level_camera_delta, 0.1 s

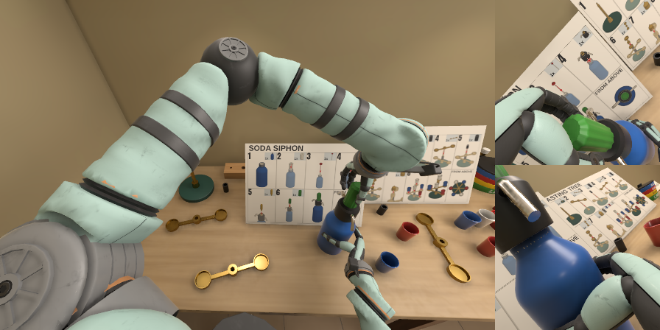R 255 554 312, -47 23 85, 88 1 48, 76, tips 15 -4 104, 19 85 104, 5 85 105. L 252 380 314, 2 98 -20, -3 -20 -98, 45, tips 13 -10 104, 18 -68 106, 3 -68 106. Base. Head 34 38. Camera 644, -2 66 75, 100 4 0

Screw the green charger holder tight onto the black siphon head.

R501502500499500500485t500549492i498473501m499475497 L500500499500448501501t500500500i500500500m500500500 B500500500
